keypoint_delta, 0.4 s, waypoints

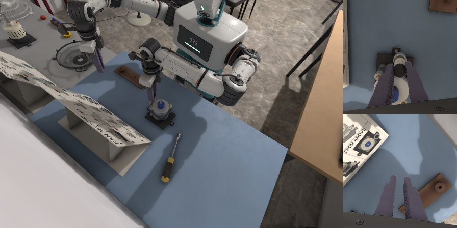R -284 599 599, 0 100 0, 0 0 100, 16. L -40 654 493, 1 100 0, 36 0 93, 23. Base. Camera 1715, 7 85 52, 100 -8 0

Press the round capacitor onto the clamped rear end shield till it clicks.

R500500500 L500507499492500478509500522 B500500500
